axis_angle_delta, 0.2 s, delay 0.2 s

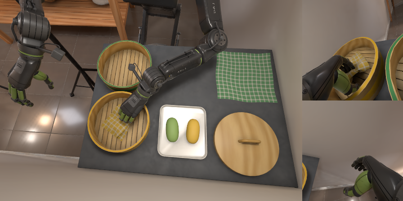R 692 -244 239, 23 -8 -97, 90 -35 25, 69, tips 15 4 125, 21 89 125, 4 89 125, -12 90 122, -27 91 108. L 644 28 40, 13 -11 -98, -81 56 -17, 44, tips 15 -15 124, 21 -74 125, 4 -74 125, -13 -75 122, -28 -77 109. Base. Camera 803 195 742, -31 -11 -94, -22 98 -4

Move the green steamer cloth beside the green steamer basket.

right position: 0.0 0.0 0.0; gripper: 6.9; thumb: 0.0 0.0 0.0; index: 0.0 0.0 0.0; middle: 0.0 0.0 0.0; ring: 0.0 0.0 0.0; little: 0.0 0.0 0.0
left position: -0.4 0.4 4.4; rotation: 0.63 0.78 0.00 1.9; gripper: 4.1; thumb: 0.0 -0.4 0.0; index: 0.0 0.0 0.0; middle: 0.0 0.0 0.1; little: 0.0 0.1 0.0
base: 0.0 0.0 0.0
